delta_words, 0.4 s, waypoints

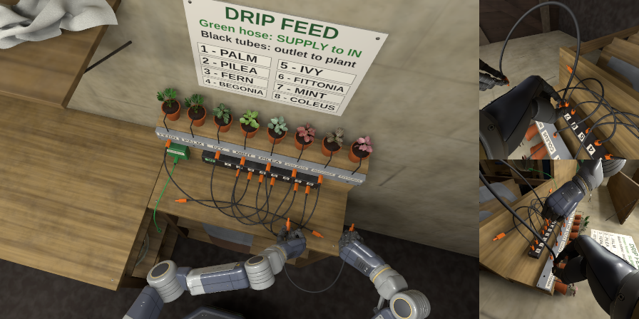R 330 967 156, 20 57 79, -97 -1 25, 1, tips 16 36 124, 16 59 125, 7 45 63, -10 43 56, -22 42 51. L 160 1064 188, 2 56 83, -93 -30 22, 0, tips 16 -36 125, 16 -59 126, 6 -45 62, -10 -43 56, -22 -42 51. Base. Camera 1985, 1 93 38, 100 -1 0

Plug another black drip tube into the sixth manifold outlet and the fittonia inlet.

R right 16 down 36 away 108 ccw 5 tipright 1 close 1t503516494i502484494m500500500r500499501l501499501 L right 1 down 45 away 110 cw 5 tipleft 1 close 1t501482493i503518493m500500500r500501500l500500500 B500500500
